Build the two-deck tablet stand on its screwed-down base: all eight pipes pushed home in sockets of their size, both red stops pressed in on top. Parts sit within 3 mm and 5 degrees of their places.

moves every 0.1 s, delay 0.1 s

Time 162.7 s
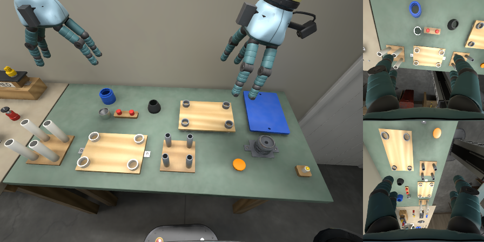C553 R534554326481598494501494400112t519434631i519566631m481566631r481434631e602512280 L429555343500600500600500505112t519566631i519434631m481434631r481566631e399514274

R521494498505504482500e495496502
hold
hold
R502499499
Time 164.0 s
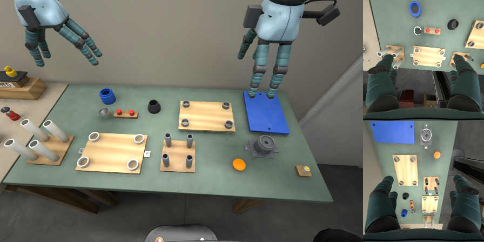C553 R541552326500600500496500400112t519434631i519566631m481566631r481434631e601510280 L429556343500600500600500505112t519566631i519434631m481434631r481566631e399514274

hold
hold
L495506496500493500500t500489500i500511500m500511500r500489500
L489513493500486500500t500488500i500512500m500512500r500488500
L484520491500479500500t500489500i500511500m500511500r500488500
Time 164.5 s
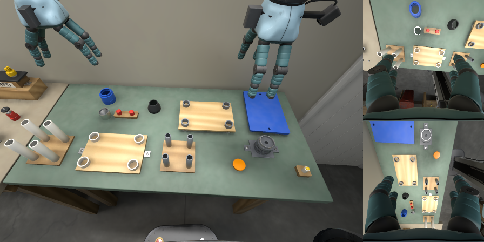C553 R541552326500600500496500400112t519434631i519566631m481566631r481434631e601510280 L429556343500600500600500506112t519564631i519436631m481436631r481564631e399514274

L481523489500477500500t500489499i500510499m500510499r500489499
L480524489500475500500t500489500i500511500m500511500r500489500
L480525489500475500500t500488500i500511500m500511500r500489500
L480525489500475500500t500488500i500512500m500512500r500488500
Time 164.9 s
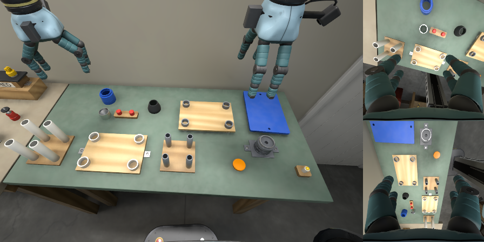C553 R541552326500600500496500400112t519434631i519566631m481566631r481434631e601510280 L423562341500600500596500529082t519548631i519450631m481450631r481550631e394517270

L480525489500475500500t500488500i500511500m500511500r500488500
L480524489500475500500t500488500i500511500m500511500r500488500
L480524489500474500500t500488500i500512500m500512500r500488500
L480525489500474500500t500495500i500512500m500512500r500489500
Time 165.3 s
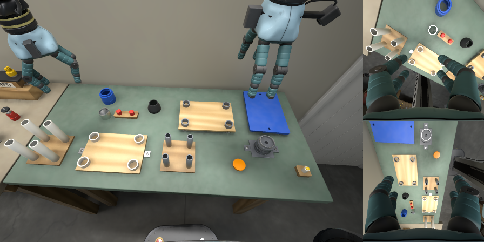C553 R541552326500600500496500400112t519434631i519566631m481566631r481434631e601510280 L417570338500600500584500554055t519534631i519462631m481462631r481536631e389521266

L480525489500474501500t500495500i500505500m500505500r500495500
L480525489500475501500i500505500m500505500r500496500
L481524489500475500500t500491498i500512497m500512497r500488497
L481524489500475500500t500499499i500502499m500502499r500498499e488519488
